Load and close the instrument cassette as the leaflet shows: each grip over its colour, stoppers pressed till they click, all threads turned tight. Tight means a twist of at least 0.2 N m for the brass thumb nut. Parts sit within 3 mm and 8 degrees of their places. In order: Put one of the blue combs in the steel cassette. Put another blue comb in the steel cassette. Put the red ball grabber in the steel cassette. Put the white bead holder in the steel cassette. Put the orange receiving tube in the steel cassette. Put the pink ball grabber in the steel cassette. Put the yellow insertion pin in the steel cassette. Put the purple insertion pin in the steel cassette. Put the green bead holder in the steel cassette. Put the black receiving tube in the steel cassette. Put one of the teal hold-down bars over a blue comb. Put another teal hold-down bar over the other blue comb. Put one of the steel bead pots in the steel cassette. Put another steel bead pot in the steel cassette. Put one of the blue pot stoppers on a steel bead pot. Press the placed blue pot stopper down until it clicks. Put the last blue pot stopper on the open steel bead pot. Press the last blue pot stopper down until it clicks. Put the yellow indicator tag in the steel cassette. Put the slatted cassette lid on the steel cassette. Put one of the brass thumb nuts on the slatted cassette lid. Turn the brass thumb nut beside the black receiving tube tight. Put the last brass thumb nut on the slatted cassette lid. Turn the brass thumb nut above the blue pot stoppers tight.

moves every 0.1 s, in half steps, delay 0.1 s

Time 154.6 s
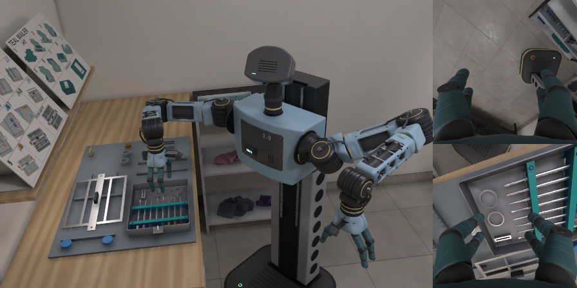C531 R433721559500600500479500402062t519463631i519542631m481540631r481458631e429686634 L577716461500600501432499573112t519566631i519434631m481434631r481566631e634652511

R446508574501534502500t500512500i500489500m500488500r500512500
R445510575501534502500t500505500i500488500m500488500r500512500
R446508574501534502500t500505500i500489500m500495500r500511500
R446510574500534500500i500494500m500495500r500506500
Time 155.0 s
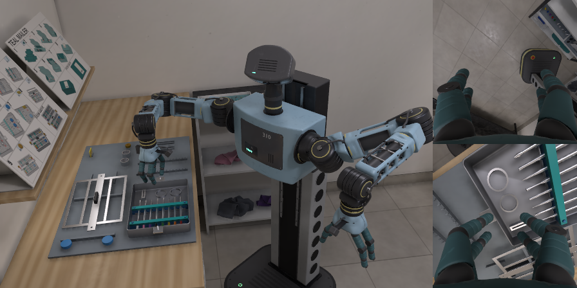C531 R425722570500600500461500408038t519475631i519529632m481527631r481471632e433684646 L577716461500600501432499573112t519566631i519434631m481434631r481566631e634652511

R446508574500534500500t500502500i500497499m500497499r500503499
R446510574500534500500t500505499i500493498m500491498r500507498
R445510572503534501500t500502499i500496499m500497499r500504499
R446510574503534501500t500504499i500492498m500494499r500508498
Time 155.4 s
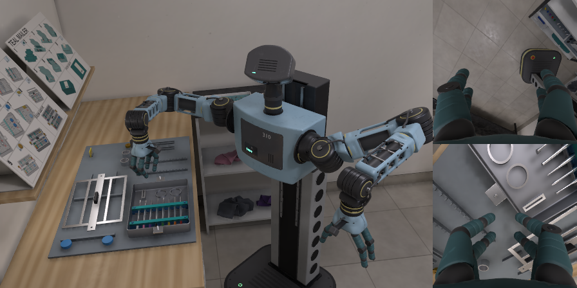C531 R417724580500600499446500416029t519478631i519523631m481523631r481477631e437684653 L577716461500600501432499573112t519566631i519434631m481434631r481566631e634652511

R446508574501534502500t500498501i500501501m500502501r500498501
R446508574501534502500
R446508574500532500500i500504501r500496501
R445510572500532500500
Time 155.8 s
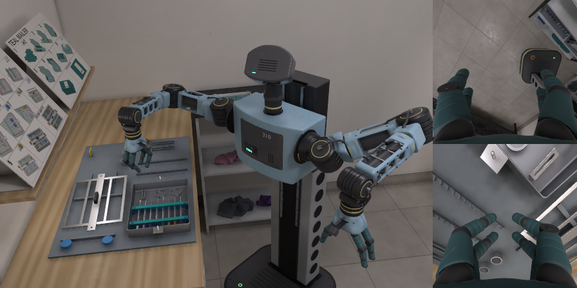C531 R407726593500600500430500429026t519478631i519521631m481521631r481479631e443683660 L577716461500600501432499573112t519566631i519434631m481434631r481566631e634652511

R445510572500534500500
R446510574501534502500
R446510574501534502500
R447510571501532502500
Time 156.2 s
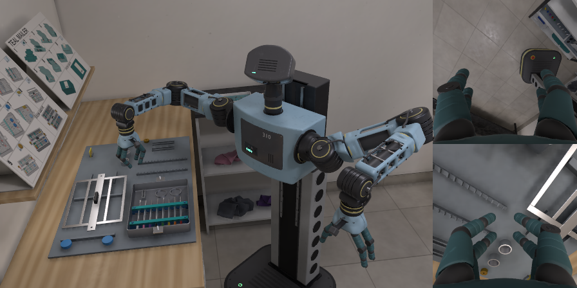C531 R399727603501600500419500441028t519478631i519523631m481522631r481477631e445682663 L577716461500600500432499573112t519566631i519434631m481434631r481566631e634652511

R450512569501532502500
R456514560501528502500
R463514552501524502500
R471512539501518502500
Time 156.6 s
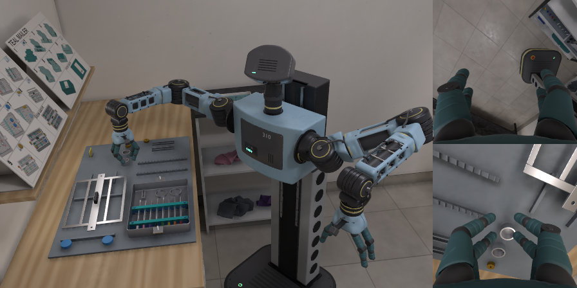C531 R390730615501600500409500458028t519478631i519523631m481522631r481477631e447681665 L577716461500600500432500573112t519566631i519434631m481434631r481566631e634652511

R478510532501514502500
R486508519
hold
hold
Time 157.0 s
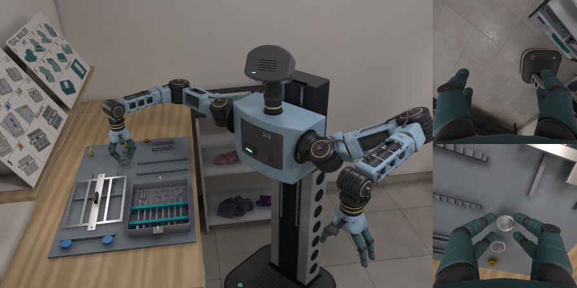C531 R387731620500600500407500464028t519478631i519523631m481522631r481477631e448681665 L577716461500600500432500573112t519566631i519434631m481434631r481566631e634652511

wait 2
R503498501
R503500501
R503508501
R503516501
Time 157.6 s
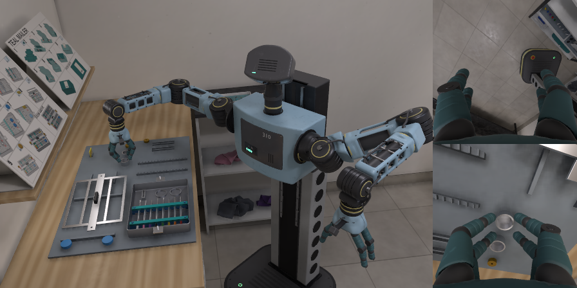C531 R386732620500600500406500465028t519478631i519523631m481522631r481477631e448681665 L577716461500600500432500573112t519566631i519434631m481434631r481566631e634652511

R501524502
R501524502
R501518502
hold
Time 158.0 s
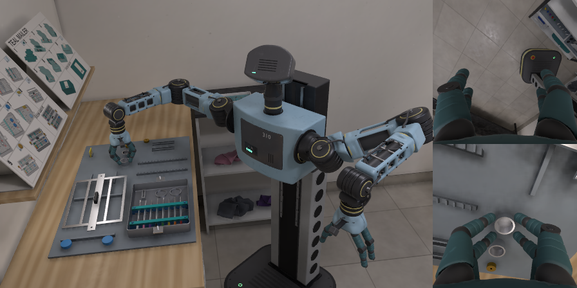C531 R386735620500600500406500465028t519478631i519523631m481522631r481477631e448681665 L577716461500600500432500573112t519566631i519434631m481434631r481566631e634652511

hold
Rt500506500i500495500m500495500r500505500
hold
Rt500506500i500495500m500495500
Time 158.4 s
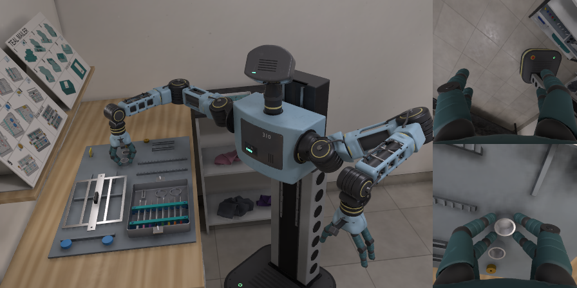C531 R386736620500600500406500465024t519481631i519521631m481520631r481479631e448681665 L577716461500600500432500573112t519566631i519434631m481434631r481566631e634652511

Rt500506500i500495500m500495500r500505500
Rt500506500i500495500m500495500r500505500
Rt500500499i500498500m500501500
Rt500503499i500497499m500496499r500503499
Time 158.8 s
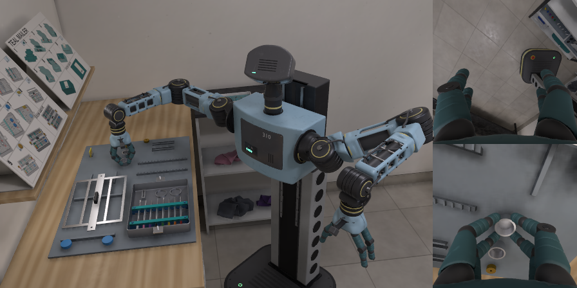C531 R386736620500600500406500465015t519486632i519517632m481517632r481484631e448681665 L577716461500600500432500573112t519566631i519434631m481434631r481566631e634652511

Rt500507497i500490496m500490496r500508497
Rt500512495i500485493m500483493r500514494
Rt500511495i500483493m500483493r500515493
Ri500485494
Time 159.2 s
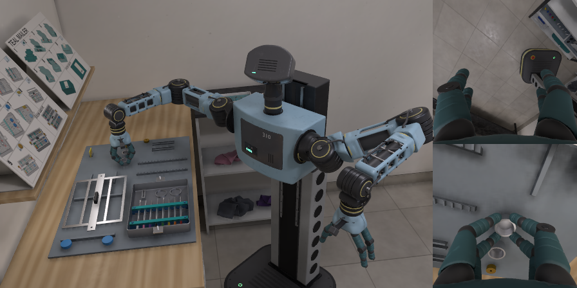C531 R386736620500600500406500465010t519488630i519514630m481514630r481486630e448681665 L577716461500600500432500573112t519566631i519434631m481434631r481566631e634652511

R504486499r500514494
R507468495500502500500t499509497
R521444481500504500500
R541426464502506499500
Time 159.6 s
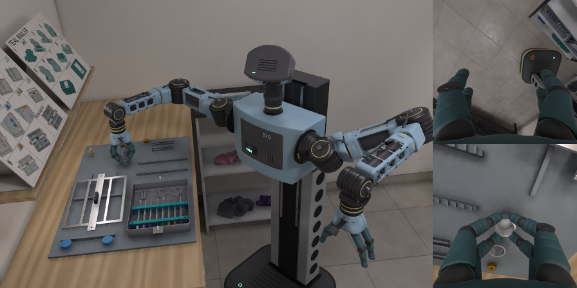C531 R387733620500600500406500465010t519488630i519514630m481514630r481487630e448681665 L577716461500600500432500573112t519566631i519434631m481434631r481566631e634652511

R565428440503508501500
R583440423503510501500
R597460411506512501500
R602474405506512501500
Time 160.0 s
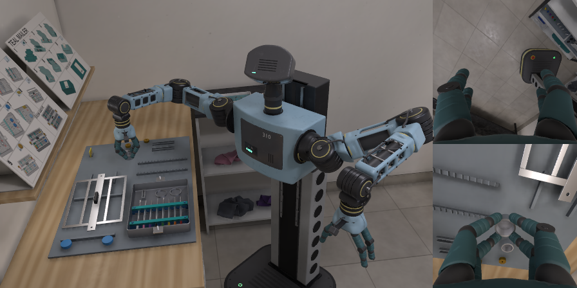C531 R398722608499600502405500470010t519488630i519514630m481514630r481487630e447681665 L577716461500600500432500573112t519566631i519434631m481434631r481566631e634652511

R605484403504512499500
R607490401504512499500
R607492401504514499500
R609492400504514499500e451510437 Le501500502
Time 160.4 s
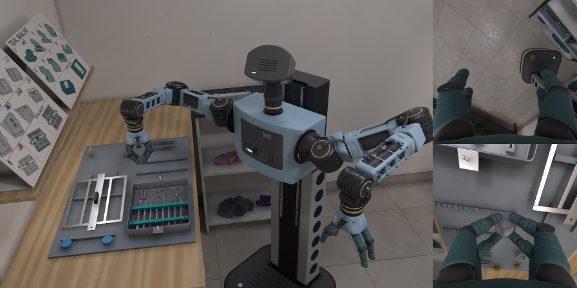C531 R415720593499600505403500477010t519488630i519514630m481514630r481487630e442682659 L577716461500600500432500573112t519566631i519434631m481434631r481566631e634652511

R609492400504514499500e448508424
R609494400504514499500e447506410
R607502401504512499500e444506402
R604516404504512499500
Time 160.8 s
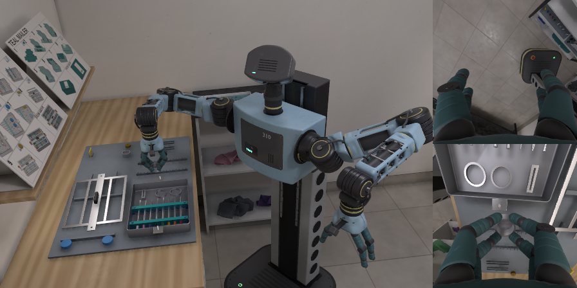C531 R429719579499600508401500484009t519488630i519514630m481514630r481487630e436683650 L577716461500600500432500573112t519566631i519434631m481434631r481566631e634652511

R592540414503512501500
R577560429503510501500
R555566452
R533558474
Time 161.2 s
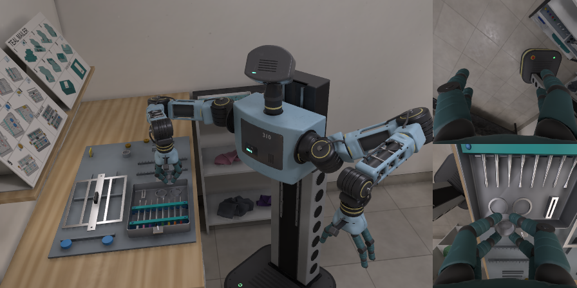C531 R444727565499599511401500490009t519488630i519514630m481514630r481487630e428687632 L577716460500600500432500573112t519566631i519434631m481434631r481566631e634652511

R516538491
hold
hold
hold
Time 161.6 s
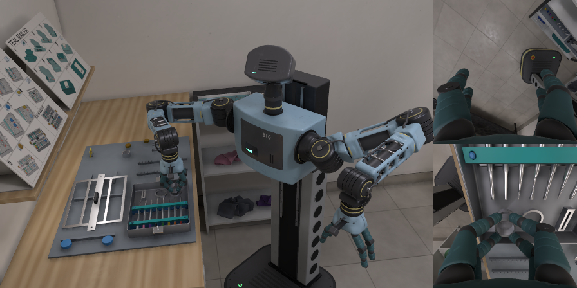C531 R446732563499599511400500490009t519488630i519514630m481514630r481487630e428689631 L577716461500600500432499573112t519566631i519434631m481434631r481566631e634652511

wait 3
R501504502i501486495m501485494r501513495
R501508504i501486495m501485494r501513495
R502510503i501485494m501485494r501513495
R501510502i501485494m501485494r501513495
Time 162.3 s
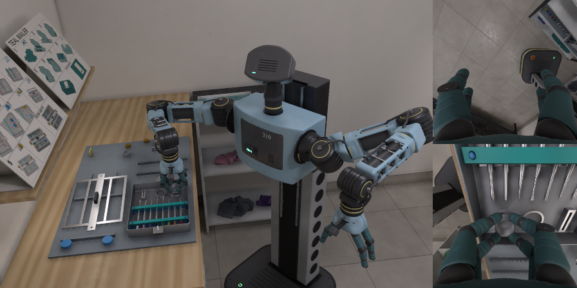C531 R446733563499599510400500490010t520488630i519514630m481514630r481486630e428689631 L577716461500600501432499573112t519566631i519434631m481434631r481566631e634652511

R502508499i501486494m501485494r501514495
R502506499i501486494m501485494r501514495
R501506502493500500500i502486494m502485494r502514494
R501506504487500499500t498507497i502488495m502488495r502511495
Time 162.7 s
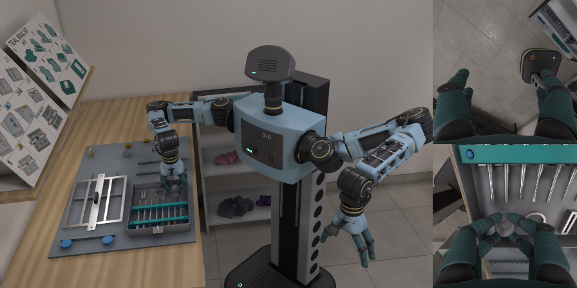C531 R446734563499599510400500490009t519488630i519514630m481514630r481486630e428689631 L577716461500600500432499573112t519566631i519434631m481434631r481566631e634652511

R499506506483500500500t498506498i502491496m502490496r502509496
R500504507483500500500i502491496m502490496r502509496
R501502504487500499500t499506498i502491496m502490496r502509496
Ri502491497m502490496r502509497
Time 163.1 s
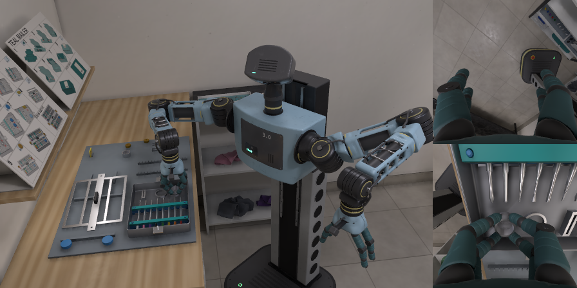C531 R446735564499600502400499490011t519487631i519514630m481514630r481486630e430689637 L577716461500600501432499573112t519566631i519434631m481434631r481566631e634652511

R501500502i502490497m502490496r502509497
Ri502490497m502490496r502509497
Ri502490496m502490496r502509496
Ri502491496m502490496r502510496
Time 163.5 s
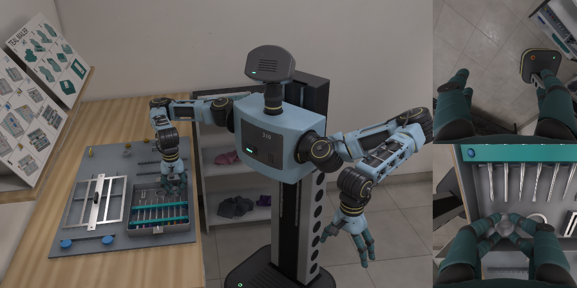C531 R446735564500600500400500490011t519487631i519514630m481514630r481486630e430689638 L577716461500600501432499573112t519566631i519434631m481434631r481566631e634652511

Ri502491496m502490496r502510496
Ri502491496m502490496r502509496
R501500502i502490496m502490496r502509496
Ri502490496m502490496r502509496
Ri502490497m502490496r502509497
Ri502491497m502490496r502509497
Ri502490497m502490496r502509497
Ri502490496m502490496r502509496
Ri502490496m502490496r502509496
Rt499503499i501495498m501495498r501505498
Rt500501500i500501500m500501500r500500501
Rt500498500i500502500m500502500r500498500
Rt500496500i500504500m500504500r500496500
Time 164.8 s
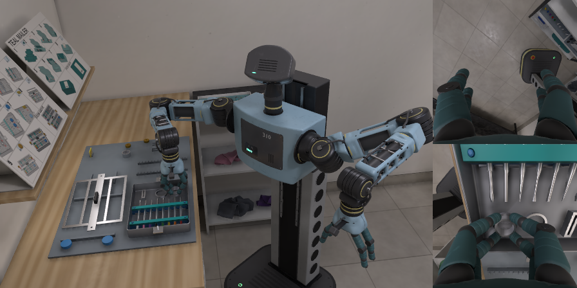C531 R446735564500600500400500490013t519487631i519516631m481516631r481485631e430689638 L577716461500600500432499573112t519566631i519434631m481434631r481566631e634652511

Rt500495500i500504500m500504500r500495500
hold
Rm500502500r500498500
Rt500498500m500501500
R501494502t500498500
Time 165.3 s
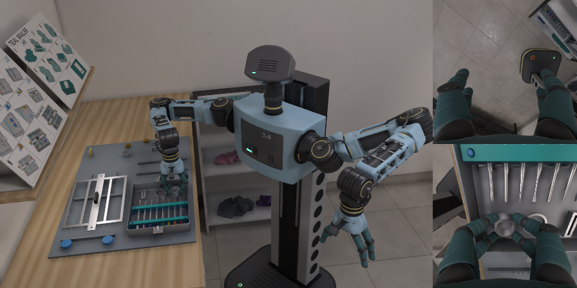C531 R446735564500600500400500490022t519481631i519520631m481520631r481480631e430689638 L577716461500600501432499573112t519566631i519434631m481434631r481566631e634652511

R501484502
R501468502
R501448502
R501442502t499498500i500502500m500502500r500497500
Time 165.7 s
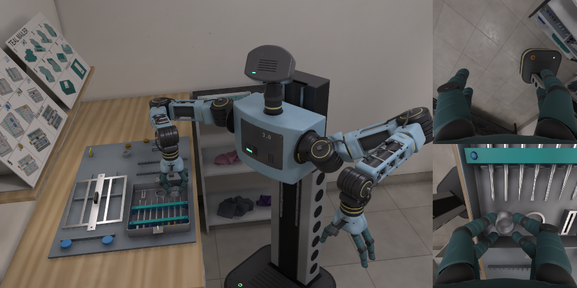C531 R446731564500600500400500490024t519480631i519520631m481520631r481480631e430688638 L577716461500600501432499573112t519566631i519434631m481434631r481566631e634652511

R501446502
R501462502i500502500
R501478502t500499500
hold
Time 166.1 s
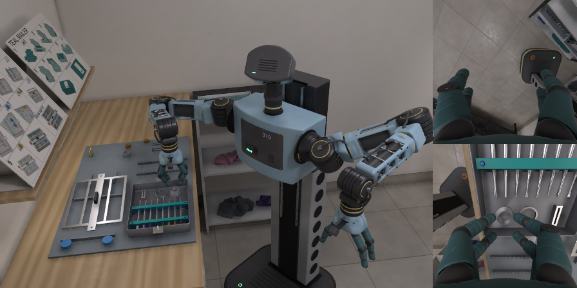C531 R446724564500600500400500490027t518478631i519522631m481522631r481477631e429686637 L577716461500600500432499573112t519566631i519434631m481434631r481566631e634652511

hold
hold
hold
B501502505
B504507519
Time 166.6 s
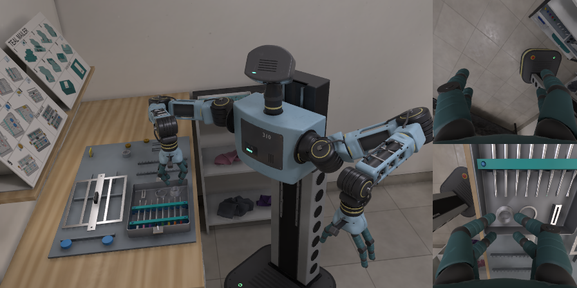C531 R446724563500600500401500490028t518478631i519522631m481522631r481477631e429686636 L578716461500600500432500573112t519566631i519434631m481434631r481566631e634652511

B508514536
B510518545
B510516541
B506510525
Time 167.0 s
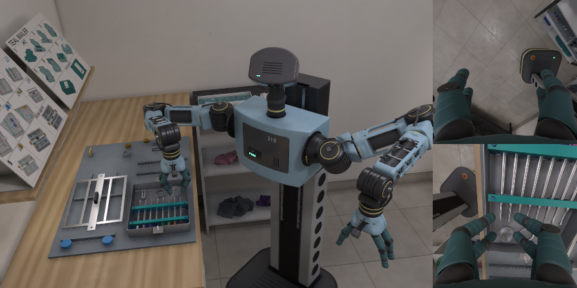C531 R451724544500600500402500479028t518478631i519522631m481522631r481477631e426686615 L593717457500600501424499565112t519566631i519434631m481434631r481566631e643652515

hold
R496500512499500498500
hold
hold
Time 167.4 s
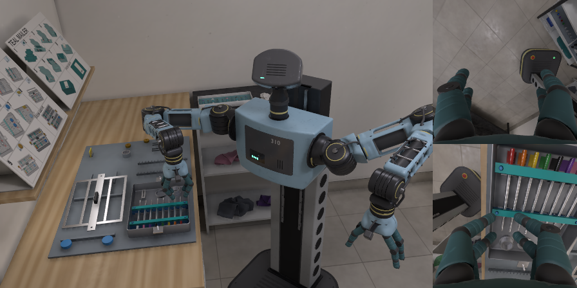C531 R451724543500600500403500477028t518478631i519522631m481522631r481477631e426686613 L595716458500600500423500564112t519566631i519434631m481434631r481566631e645652515

hold
hold
R501498502
hold
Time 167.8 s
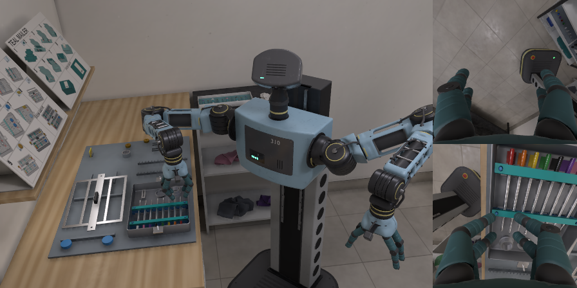C531 R452724542500600500403500477028t518478631i519522631m481522631r481477631e426686612 L595716457500600501423499564112t519566631i519434631m481434631r481566631e645652515

hold
hold
R499498503
R495490511500504500500
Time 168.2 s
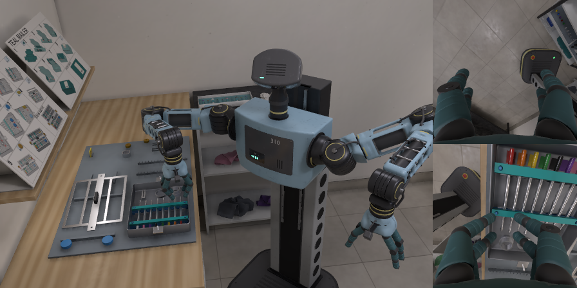C531 R452724542500600500403500477028t518478631i519522631m481522631r481477631e426686612 L595716457500600500423499564112t519566631i519434631m481434631r481566631e645652515

R488482521500510500500
R469480546500524500500
R451484573500538500500
R434494597500548500500
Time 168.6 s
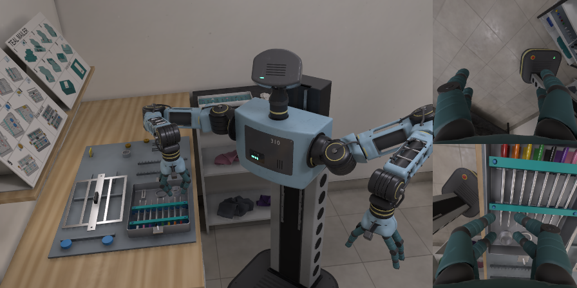C531 R448721548500600500401500487028t518478631i519522631m481522631r481477631e427685619 L595716457500600501423499564112t519566631i519434631m481434631r481566631e645652515

R426500610500556500500
R422506615501558502500
R420510616501560502500
R419510615501560502500
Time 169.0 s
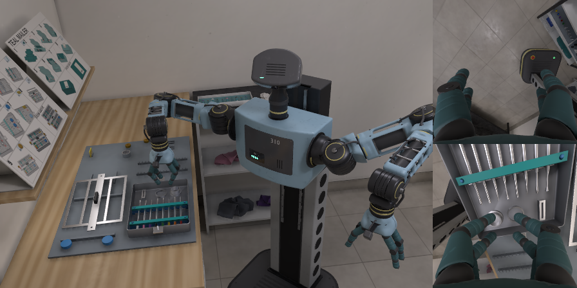C531 R435722565500600499402501518028t518478631i519522631m481522631r481477631e438681640 L595716457500600500423499564112t519566631i519434631m481434631r481566631e645652515

R418512618503560501500
R418512618503560501500e579484575
R418512618501560502500e574488561
R420512616501560502500e566492549
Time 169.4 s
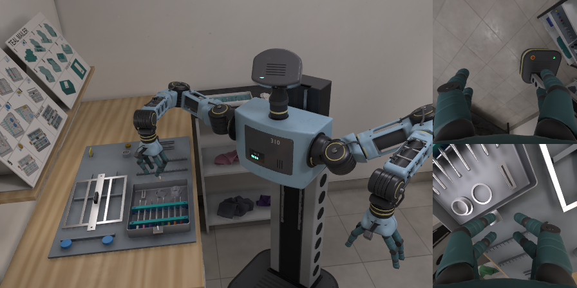C531 R422724583501600500413501549028t518478631i519522631m481522631r481477631e451678654 L595716457500600500423499564112t519566631i519434631m481434631r481566631e645652515

R420512616501560502500
R418512618501560502500
R418512618503560501500
R417512616501560502500
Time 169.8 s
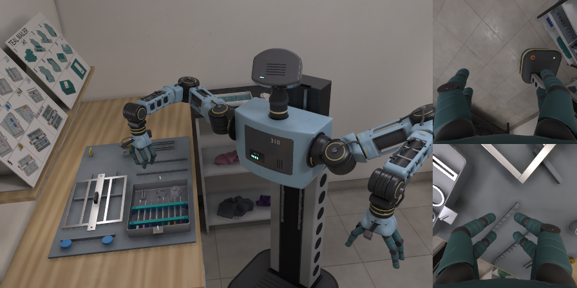C531 R409726602501600499434501575028t518478631i519522631m481522631r481477631e459676659 L595716457500600500423499564112t519566631i519434631m481434631r481566631e645652515

R417512616501560502500e516500509
R417514616501560502500
R419514615503560501500
R421516611503558501500
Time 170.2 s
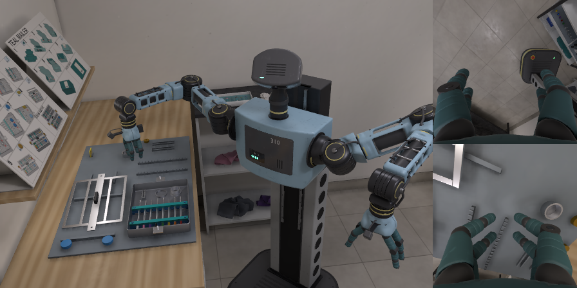C531 R398727618501600499458501591028t518478631i519522631m481522631r481477631e461676660 L595716458500600500423499564112t519566631i519434631m481434631r481566631e645652515

R427518602503554501500
R441520580501542502500
R459518557502530503500
R477514530502518503500
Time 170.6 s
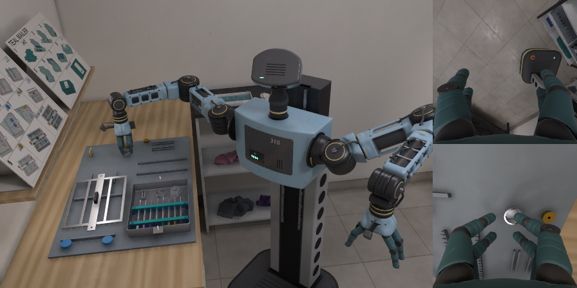C531 R386731635501600499487501599028t518478631i519522631m481522631r481477631e458676659 L595716458500600500423500564112t519566631i519434631m481434631r481566631e645652515

hold
hold
R500500500
hold
hold
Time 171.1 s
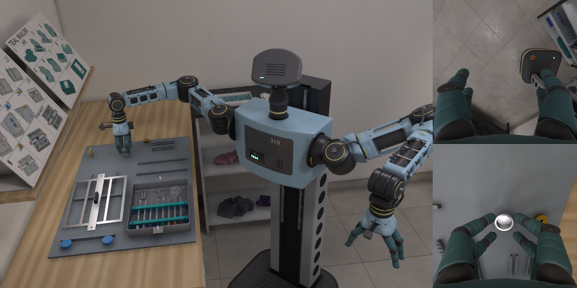C531 R385732636500600500491500600028t518478631i519522631m481522631r481477631e458676658 L595716458500600500423500564112t519566631i519434631m481434631r481566631e645652515

hold
hold
R501498497
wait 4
R503508501
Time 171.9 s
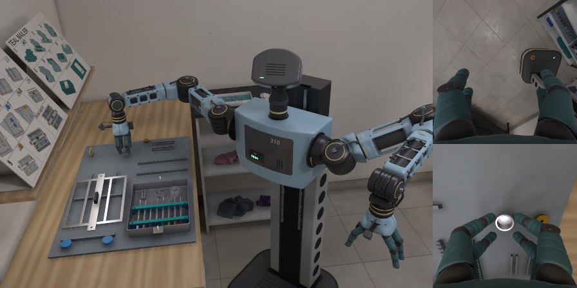C531 R385732636500600500491500600028t518478631i519522631m481522631r481477631e458676658 L595716458500600500423500564112t519566631i519434631m481434631r481566631e645652515

R504516499
R504524499
R502524499t500505500i500495500m500496500r500504500
R502518499
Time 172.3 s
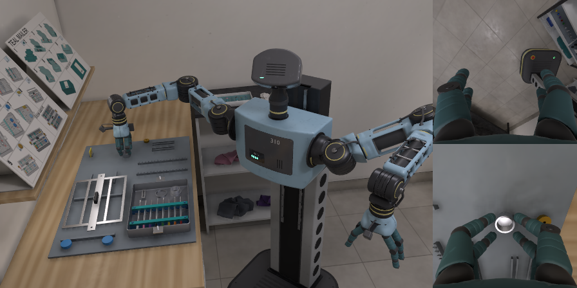C531 R385735636500600500491500600027t518479631i519522631m481522631r481478631e458676658 L595716458500600500423500564112t519566631i519434631m481434631r481566631e645652515

Rt500505500m500496500
Rt500505500i500495500m500496500r500504500
Rt500505500i500495500m500496500
Rt500501499i500495500m500499500r500504500
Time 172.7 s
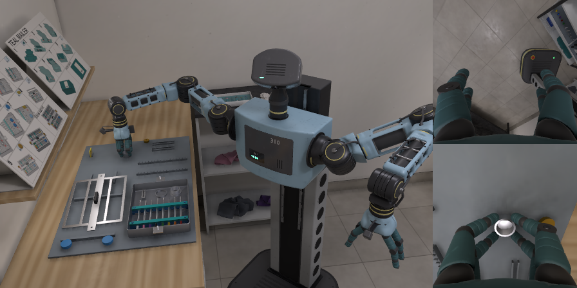C531 R385736636500600500491500600015t518484631i519516631m481517631r481482631e458676658 L595716458500600500423500564112t519566631i519434631m481434631r481566631e645652515

Rt500499500i500501500m500501500r500504501
Rt500505498i500495498m500494498r500504499
Rt500510497i500489495m500488496r500510496
Ri500488495r500510495
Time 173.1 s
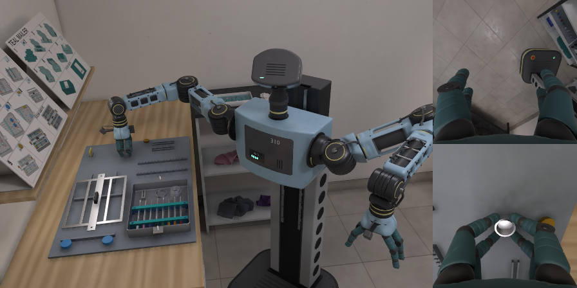C531 R385736636500600500491500600012t519486631i519515631m481516631r481484631e458676658 L595716458500600500423500564112t519566631i519434631m481434631r481566631e645652515

R500496500t500507498m500489496
R502484499500498500500
R505466494500494500500
R518442473501484497500
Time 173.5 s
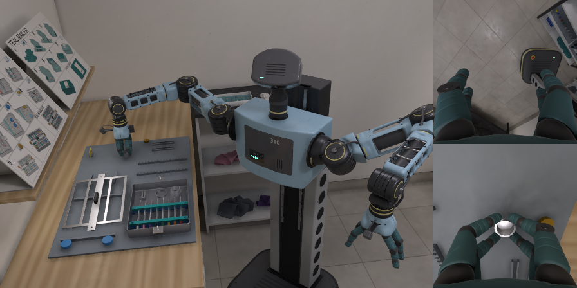C531 R385734636500600500490500599010t519488631i519514630m481515630r481485630e458676658 L595716458500600500423500564112t519566631i519434631m481434631r481566631e645652515

R534424447501468497500
R552428417503452498500e504498502
R567442397505438497500t499507497i500487495m500487495r500511496e501506502
R577462383505428497500t499509496i500486494m500486494r500512495
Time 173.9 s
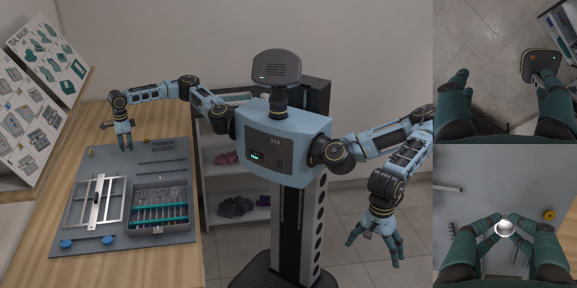C531 R392724625500600502469499595010t519488631i519514630m481515630r481485630e459676659 L595716458500600500423500564112t519566631i519434631m481434631r481566631e645652515

R580478376504424495500i500485494m500485494r500513495
R582486373504422495500
R584492371503422493500
R584492371503422493500
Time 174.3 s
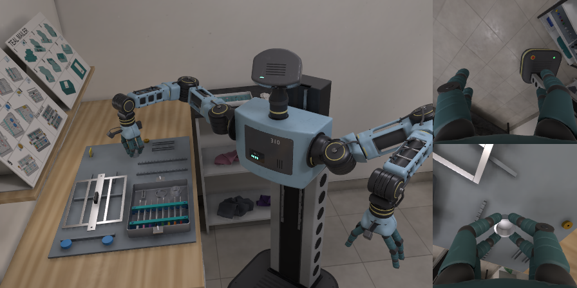C531 R404720605501600505433497574009t519488630i519513630m481515630r481485630e456676657 L595716458500600500423500564112t519566631i519434631m481434631r481566631e645652515

R584494371503422493500
R584494371504422495500
R585494370504420495500
R585500370504420495500
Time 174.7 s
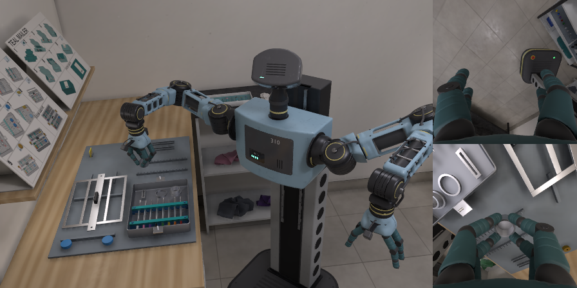C531 R415719588501600508410497544009t519488630i519513630m481515630r481485630e449678652 L595716457500600500423500564112t519566631i519434631m481434631r481566631e645652515

R583512374504422495500
R575538387503430493500
R565560404501442494500
R546568434499460496500
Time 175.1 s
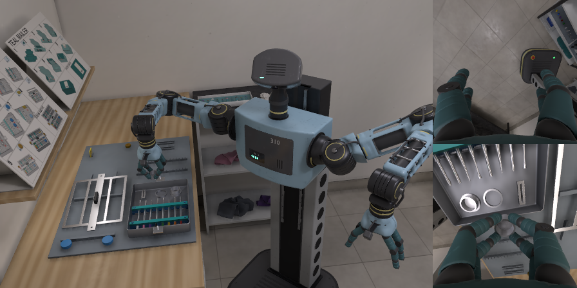C531 R428724567499599511400499501009t519488630i519513630m481515630r481485630e435683636 L595716457500600500423500564112t519566631i519434631m481434631r481566631e645652515

R530560462499476498500
R514540485
R507520495
R503508501
